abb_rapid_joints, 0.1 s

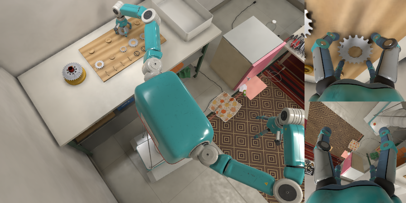R joints 113 84 -81 114 -60 98 145, 376 -304 282, 0 0 -100, 0 100 0, 126, tips 0 -73 123, 72 0 123, 0 72 123, -72 0 123. L joints 79 74 135 65 72 71 57, 96 809 28, 0 0 -100, -99 10 0, 95, tips 0 54 123, 54 0 123, 0 -54 123, -54 0 123. Torso joints 386. Base. Camera -237 -268 1332, 17 33 -93, 87 -49 -1
T_ROB_R: MoveAbsJ [112.7,84.5,-81.0,113.9,-60.0,97.7,144.6], vmax, fine, tool0;
T_ROB_R: g_MoveTo 126.1;
T_ROB_R: Set_thumb [0.0,-72.6,123.2];
T_ROB_R: Set_index [72.4,0.0,123.3];
T_ROB_R: Set_middle [0.0,72.4,123.3];
T_ROB_R: Set_ring [-72.4,0.0,123.3];
T_ROB_L: MoveAbsJ [79.5,74.0,134.9,65.4,72.4,71.5,56.6], vmax, fine, tool0;
T_ROB_L: g_MoveTo 95.1;
T_ROB_L: Set_thumb [0.0,54.3,123.2];
T_ROB_L: Set_index [54.2,0.0,123.2];
T_ROB_L: Set_middle [0.0,-54.2,122.9];
T_ROB_L: Set_ring [-53.8,0.0,123.3];
Set_torso [386.2];
Set_base [0.0,0.0,0.0];

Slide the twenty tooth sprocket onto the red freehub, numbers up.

T_ROB_R: Set_ring [-72.3,0.0,123.3];
T_ROB_L: MoveAbsJ [79.5,74.0,134.8,65.5,72.4,71.5,56.6], vmax, fine, tool0;
T_ROB_L: g_MoveTo 83.7;
T_ROB_L: Set_thumb [0.0,47.3,123.2];
T_ROB_L: Set_index [49.2,0.0,123.2];
T_ROB_L: Set_middle [0.0,-49.2,123.0];
T_ROB_L: Set_ring [-48.8,0.0,123.3];
